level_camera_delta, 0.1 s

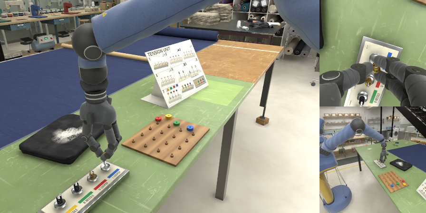R -181 477 675, 0 100 -1, 95 0 -30, 0, tips 0 -10 177, 15 11 178, -15 13 178. Base. Camera 1422, 0 43 90, 100 0 0

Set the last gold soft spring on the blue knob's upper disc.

R500504500t500503499i500500500m500497499 B500500500
